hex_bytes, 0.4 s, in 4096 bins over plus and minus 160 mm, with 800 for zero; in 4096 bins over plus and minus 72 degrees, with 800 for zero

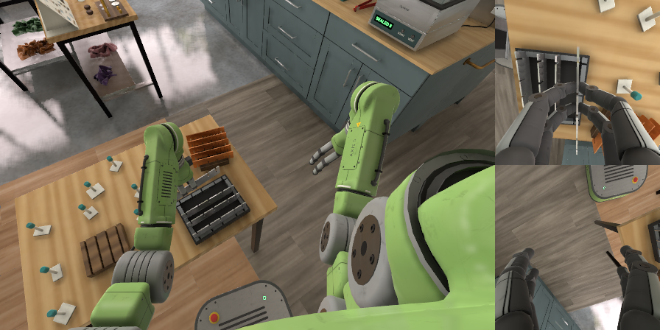R 276 620 397, 0 100 0, -99 0 -14, 126, tips 18 -74 147, 18 74 147, -18 74 147, -18 -74 147. L -208 720 367, 0 100 -1, -62 1 79, 0, tips 19 6 145, 18 -6 145, -18 -6 146, -18 6 146. Base. Camera 1592, 0 85 53, 100 0 0

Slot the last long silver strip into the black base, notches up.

8007FC8018008008000008008008008008008008008008008008008007458018CA7FC7FC858FFF800800800800800800800800800800800800800800800
